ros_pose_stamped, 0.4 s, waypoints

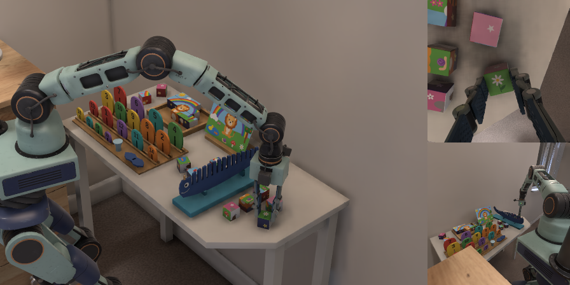R 554 -359 47, 0 1 -100, 66 -75 -1, 35. Base. Camera -292 -1671 1312, 38 74 -55, 89 -45 1
pose: {position: {x: 0.5543, y: -0.3587, z: 0.0474}, orientation: {x: -0.936, y: -0.351, z: 0.000, w: 0.004}}
gripper: {position: 0.0348}
base: {forward: 0.0000, left: 0.0000, turn_left: 0.000}

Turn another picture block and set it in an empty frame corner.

pose: {position: {x: 0.5531, y: -0.2788, z: 0.1491}, orientation: {x: -0.948, y: -0.317, z: 0.000, w: 0.005}}
gripper: {position: 0.0250}
